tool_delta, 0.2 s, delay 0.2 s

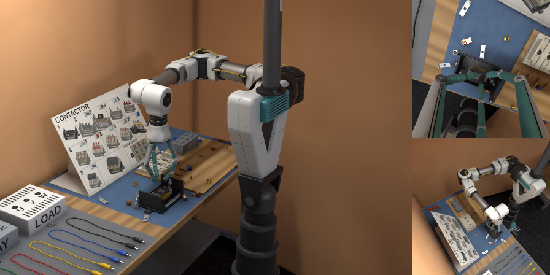R -142 977 1778, 0 100 1, 61 -1 79, 27, tips 0 -19 199, 18 11 199, -17 10 200. Base. Camera 1886, 1 42 91, 100 -2 0

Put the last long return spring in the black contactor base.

R516408504501499529499t500501500i499499500m500500500 B500500500
